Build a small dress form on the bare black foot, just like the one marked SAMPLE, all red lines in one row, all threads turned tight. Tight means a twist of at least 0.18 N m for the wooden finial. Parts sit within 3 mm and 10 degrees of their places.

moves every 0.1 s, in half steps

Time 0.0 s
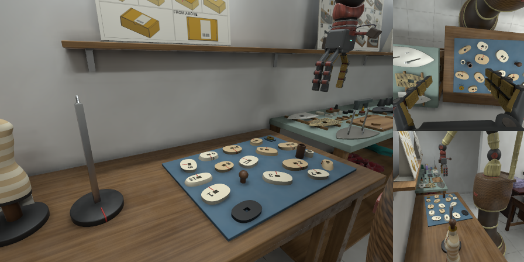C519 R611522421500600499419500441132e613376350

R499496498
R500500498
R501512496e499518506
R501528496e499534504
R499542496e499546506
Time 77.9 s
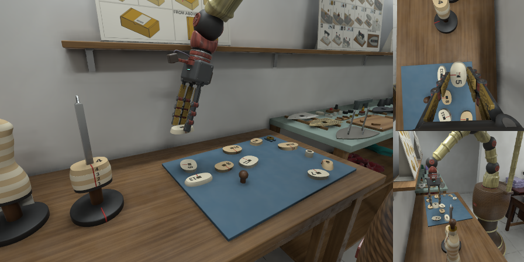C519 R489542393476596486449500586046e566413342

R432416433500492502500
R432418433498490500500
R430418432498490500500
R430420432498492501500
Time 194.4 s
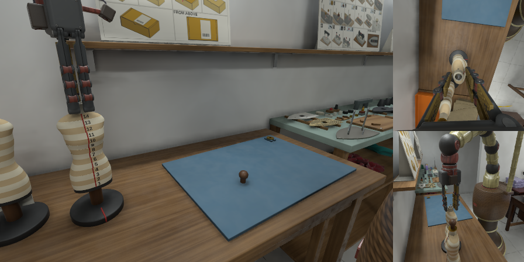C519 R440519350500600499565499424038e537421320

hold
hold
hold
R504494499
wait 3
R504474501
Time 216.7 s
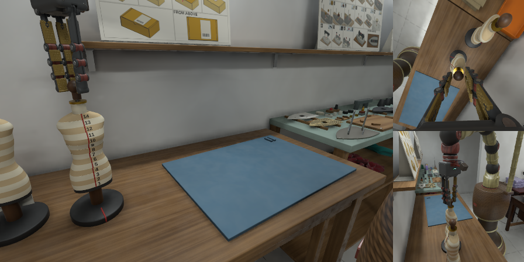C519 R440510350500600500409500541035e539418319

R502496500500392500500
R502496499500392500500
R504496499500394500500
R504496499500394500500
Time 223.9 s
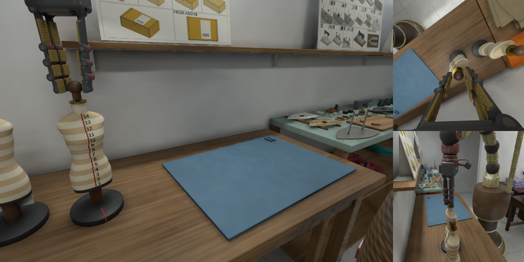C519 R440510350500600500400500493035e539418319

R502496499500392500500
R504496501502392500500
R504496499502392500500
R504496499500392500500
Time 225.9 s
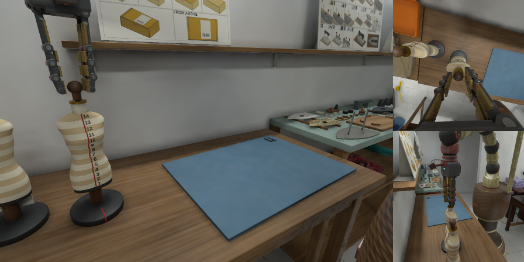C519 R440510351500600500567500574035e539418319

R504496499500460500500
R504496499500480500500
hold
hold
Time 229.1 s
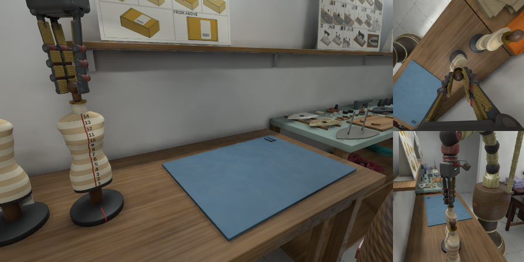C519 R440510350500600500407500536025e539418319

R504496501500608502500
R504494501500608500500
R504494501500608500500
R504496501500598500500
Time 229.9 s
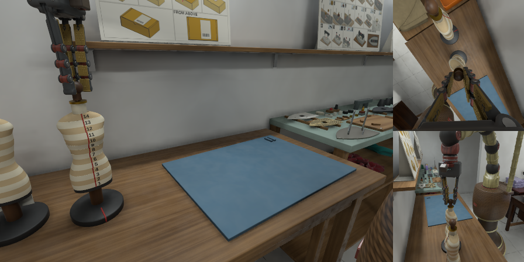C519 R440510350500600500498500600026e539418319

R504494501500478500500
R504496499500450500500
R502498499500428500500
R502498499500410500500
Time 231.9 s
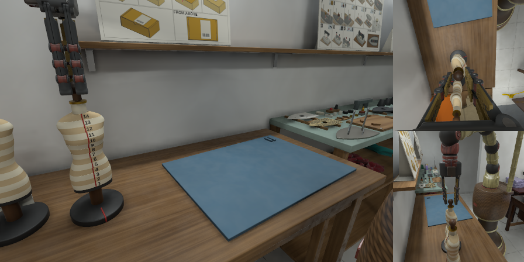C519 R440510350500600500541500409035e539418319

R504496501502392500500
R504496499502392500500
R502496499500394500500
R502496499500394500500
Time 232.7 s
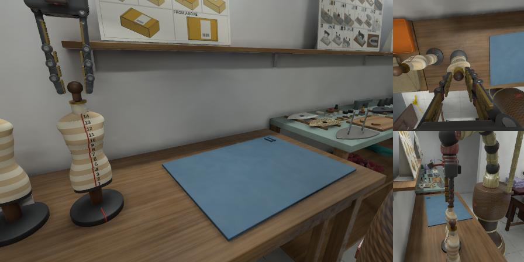C519 R440510350500600499585500552035e539418319

R504496499502418500485
R504496499500438500500
R502496500500460500500
R502496500500480500500
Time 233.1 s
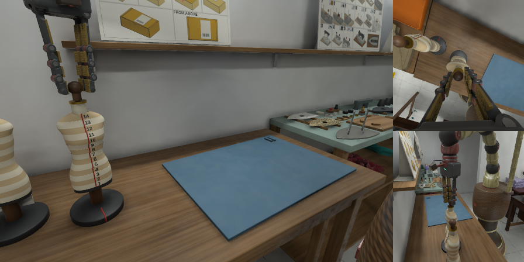C519 R440510351500600500558500582029e539418319

hold
hold
hold
hold
hold
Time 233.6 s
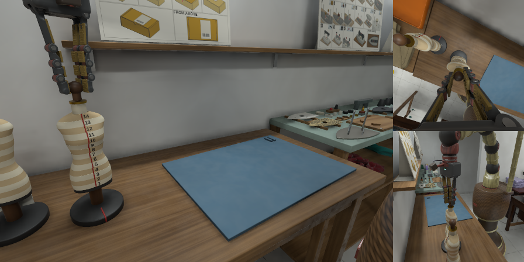C519 R440510350500600500557500582025e539418319

R506496499500514500500
R506496499500530500500
R504496499500552500500
R504496499500572500500
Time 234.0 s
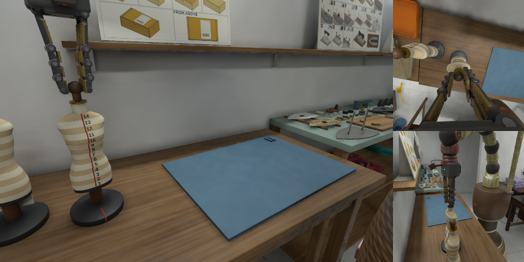C519 R440510350500600500578500563025e539418319

R504496499500590500500
R504496499500602500500
R504496499500608502500
R504496499500608502500
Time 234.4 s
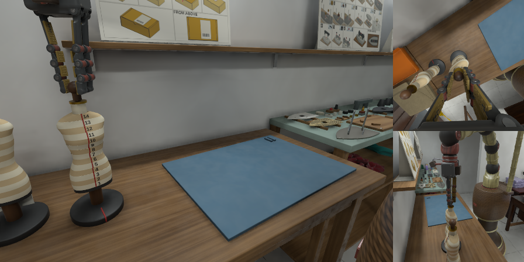C519 R440510351500600500600500492025e539418319

R504496499498608501500
R502496499498608500500
R502496499498608500500
R502496499500608500500
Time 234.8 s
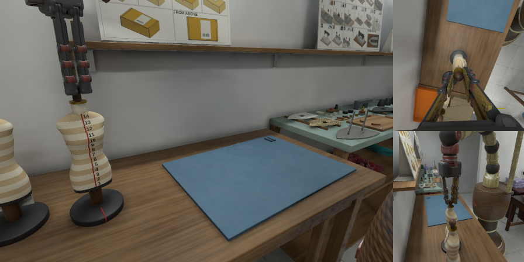C519 R440510350500600500563500422025e539418319

R502496499500608500500
R502496499498608500500
R502496500498606501500
R502496500500606502500
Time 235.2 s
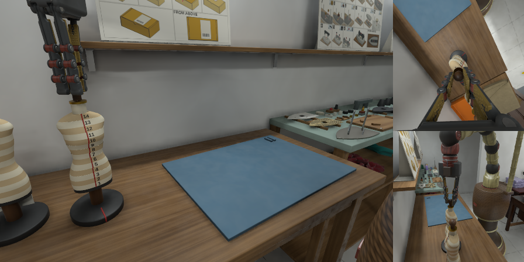C519 R440510350500600500488500401025e539418319

R502496500500608502500
R502496500500608502500
R502496500500608502500
R502496500498608501500
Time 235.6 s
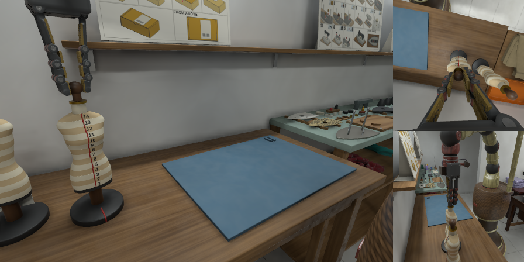C519 R440510350500600501420501440025e539418318

R502496500498608501500
R501496502500608502500
R501496502500608502500
R501496502500608502500
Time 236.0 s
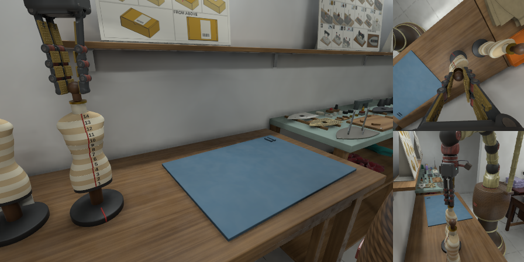C519 R440510350500600500401500516025e539418319

R503496503500608500500
R504496501500608500500
R504496501500608500500
R504496501500606500500
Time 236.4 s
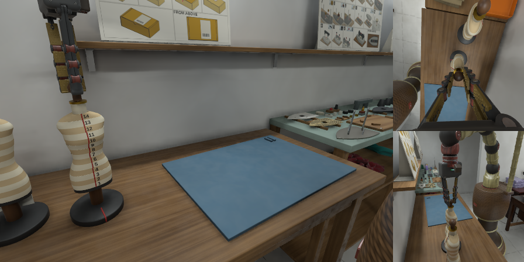C519 R440510350500600500444500583025e539418319

R504496501500596500500
R504496501500582500510
R504496501500562500500
R506496501500538500500
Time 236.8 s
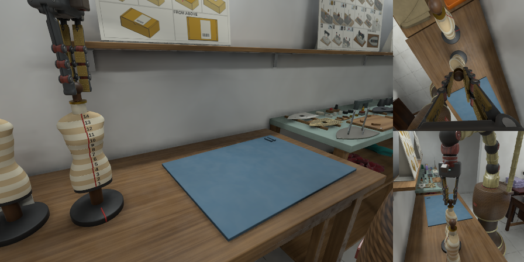C519 R440510350500600500495500600025e539418319

R506496501500506500500
R504496501500478500500
R502496499500450500500
R502496499500428500500
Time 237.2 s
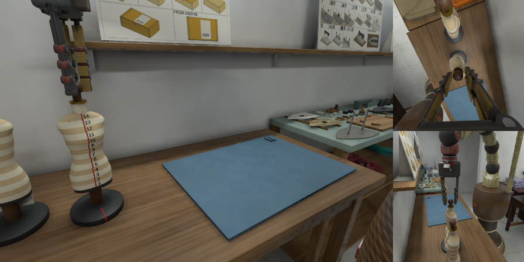C519 R440510351501600500472500596035e539418319

R502496499502408500500
R504496499502398500500
R504496499500394500500
R504494499500392500500
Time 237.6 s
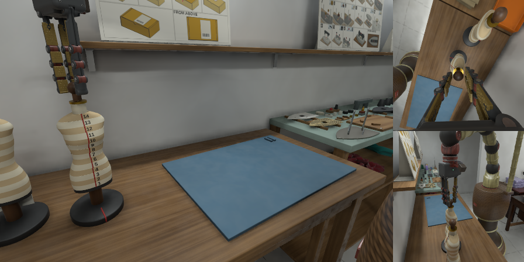C519 R440510350500600500414500550035e539418319

R504496501500392500500
R504496499500392500500
R504496499500394500500
R502496499500394500500
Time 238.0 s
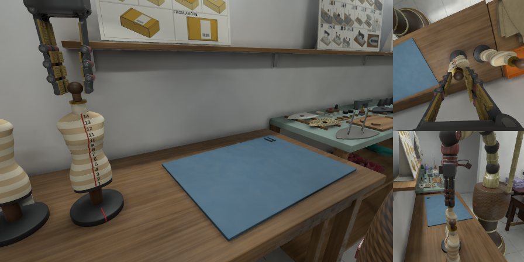C519 R440510350500600500404500473035e539418319

R502496499500392500500
R504496501502392500500
R504496501502392500500
R504496499500392500500
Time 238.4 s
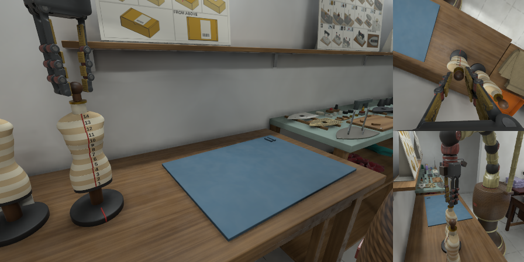C519 R440510350500600500453500411035e539418319

R502496499500392500500
R502496500500394500500
R504496499502394500500
R504496499502392500500
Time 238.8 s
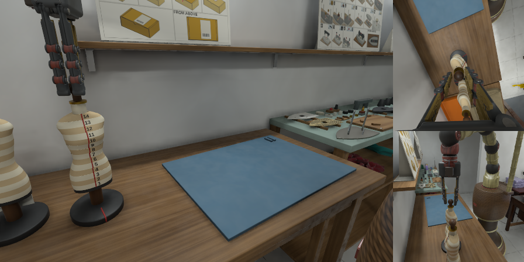C519 R440510350500600500531500405035e539418319

R504496499500392500500
R502496499500392500500
R502496500500392500500
R504496499502394500500
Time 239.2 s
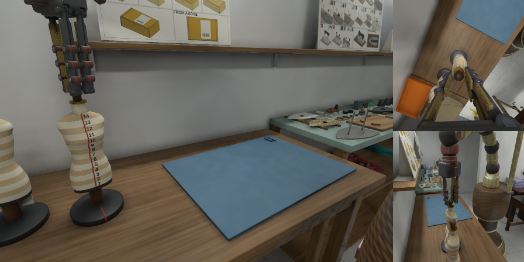C519 R440510350500600500586499448035e539418319

R504496499502394500500
R504496499500392500500
R502496500500392500500
R502496500500394500500
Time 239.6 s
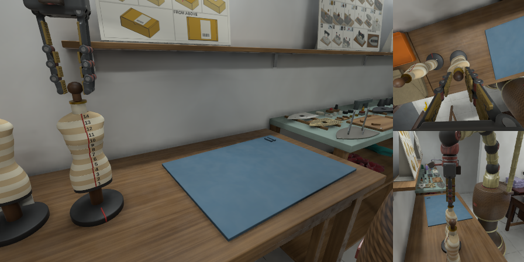C519 R440510351501600500594499535035e539418319

R504496499500404502500
R504496499500418502485
R504496499500440500500
R502496499502460500500
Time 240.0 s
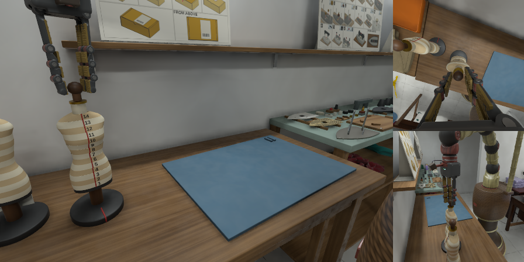C519 R440510350500600500562500579032e539418319

R502496499500480500500
R504496499500494500500
hold
hold
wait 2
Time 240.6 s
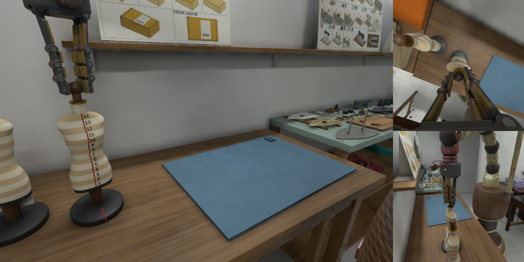C519 R440511350500600500557500582025e539418319

R504494499500514500500
R504494499500530500500
R504494499500552500500
R504494499500572500500
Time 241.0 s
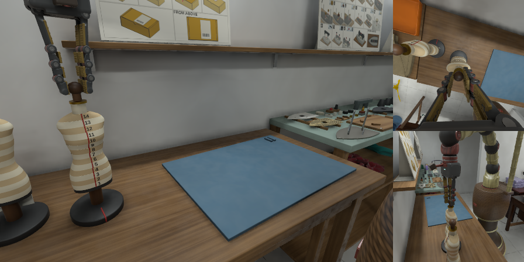C519 R440511350500600500574500568025e539418319

R504494499500590500500
R504494499500602500500
R504494499500606502500
R504494499498608501500
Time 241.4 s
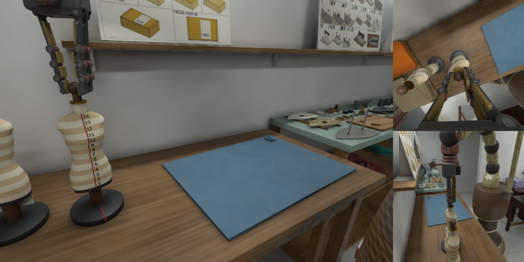C519 R440511350500600500600500502025e539418319

R504494499498608501500
R504494499500608500500
R502494499500608500500
R502494499498606500500
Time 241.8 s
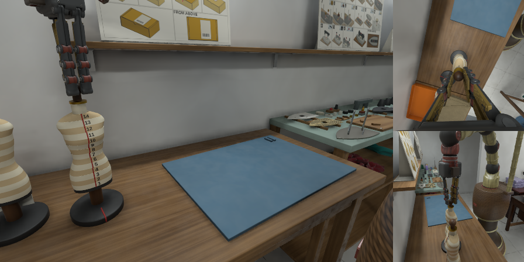C519 R440511350500600500570500429025e539418319

R502494499498606501500
R502494500500608502500
R502494500500608500500
R502494500498608500500
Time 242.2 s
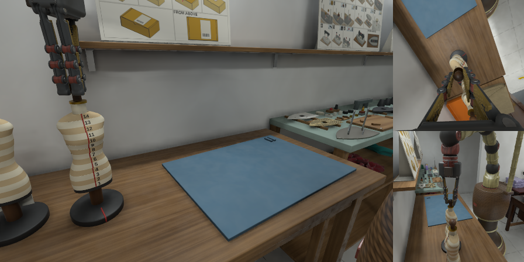C519 R440511350500600500498500400025e539418319

R502494500498608501500
R502496500500608502500
R502496500500608502500
R502496500500608502500
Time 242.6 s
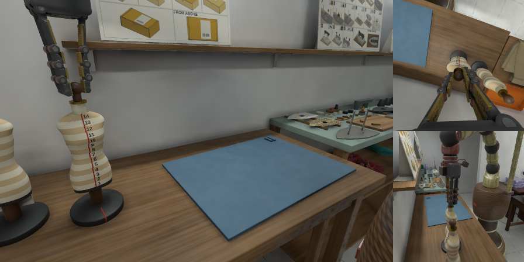C519 R440511350500600500426500433025e539418319

R502496500500608502500
R502496500500608502500
R502496500500608502500
R502496500500608502500
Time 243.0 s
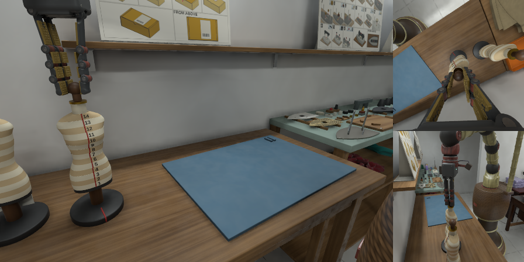C519 R440511350501600500400501507025e539418319

R504496501500606502500
R503496503500606502500
R503496503500608502500
R504496501500606500500
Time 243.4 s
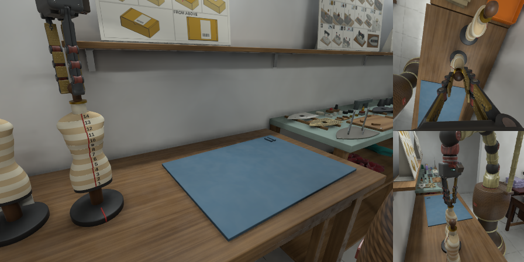C519 R440511350500600500428500569025e539418319

R504496501500596500500
R504496501500584500510
R504496501500562500500
R504496499500496500500
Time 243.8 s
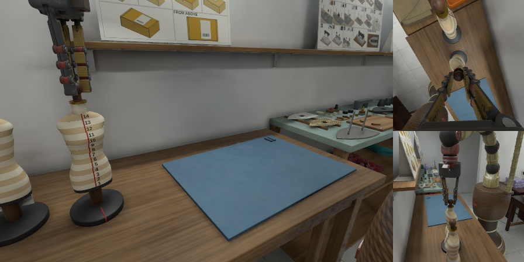C519 R440511350500600500491500600025e539418319

hold
hold
hold
hold
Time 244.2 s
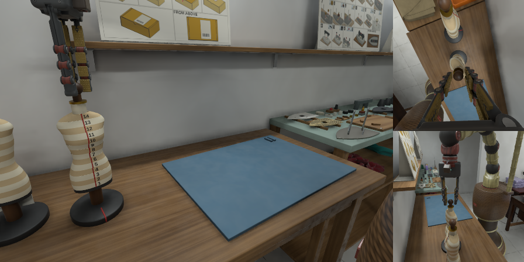C519 R440511350500600500480500598035e539418319

R502496500500488500500
R504494501500472502500
R504494501501452502500
R504494501502434500500
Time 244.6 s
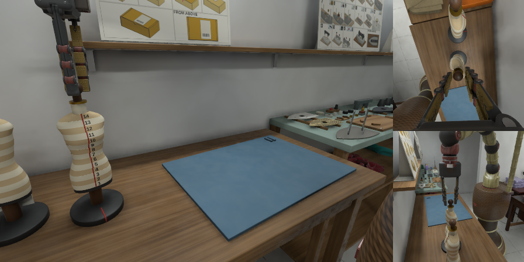C519 R440510351500600500460500592035e539418319

R504496499500426500500
R504498499500428500484
R504496499500444500500
R504494499500464500500
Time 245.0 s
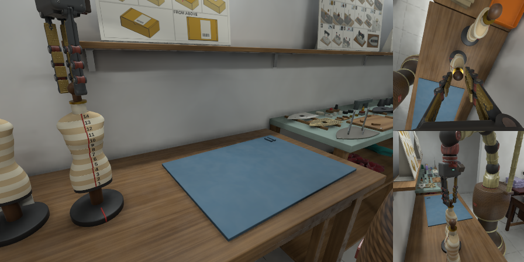C519 R440510350500600500421500561035e539418319

R502496499500488500500
R502496500500510500500
R502496500500530500500
R502496500500546500500
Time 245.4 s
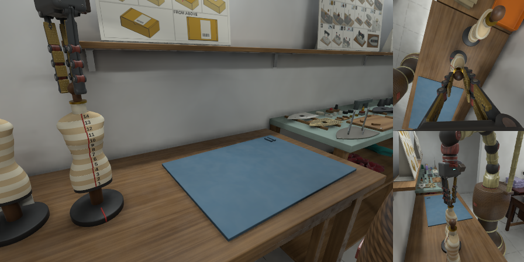C519 R440510350500600500421500561026e539418319

R502496500500558502500
R502496500500564502500
R502496500500568500500
R504496501500566500500
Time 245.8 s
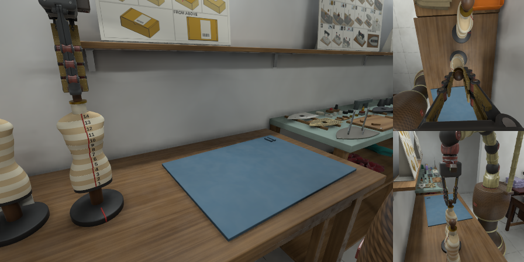C519 R440510350500600500453500588025e539418319

R502496500502552500500
R504496501502536500500
R504496501500520500500
hold
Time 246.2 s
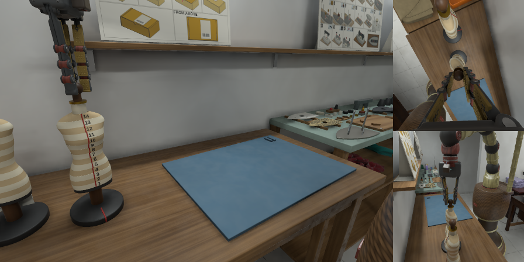C519 R440510350500600500485500599025e539418319

hold
R502496500500502502515
hold
hold
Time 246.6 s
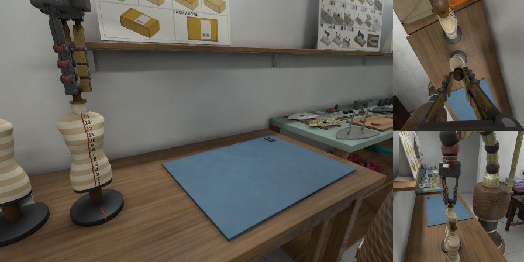C519 R440510350500600500486500599025e539418319

hold
hold
hold
R504492499
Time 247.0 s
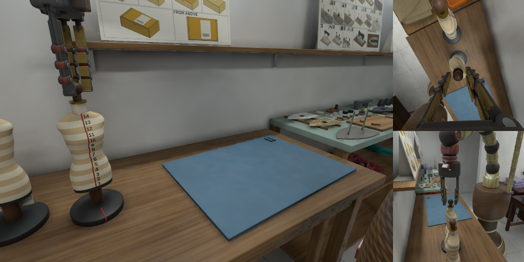C519 R440511351500600500486500599040e539418319

R505474497
R507454497500498498530
R514438495
R527432490500500500500
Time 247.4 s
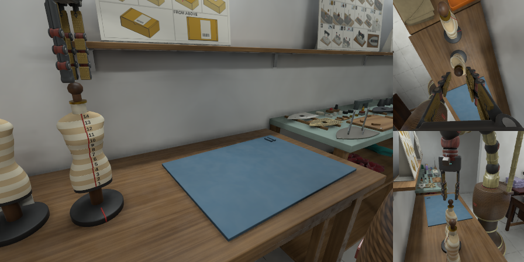C519 R441503350501600500485500599040e541416318

R551432483
R571440479
R577448477
R571456479
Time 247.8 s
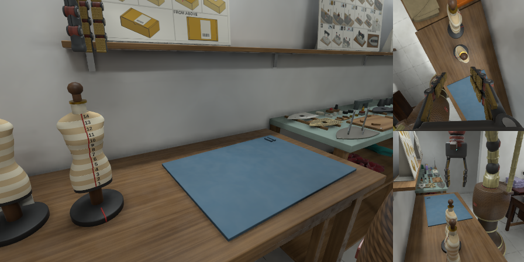C519 R453490346499600500486500599069e554405314

R553468484
R535478490
R518488494
R509496498
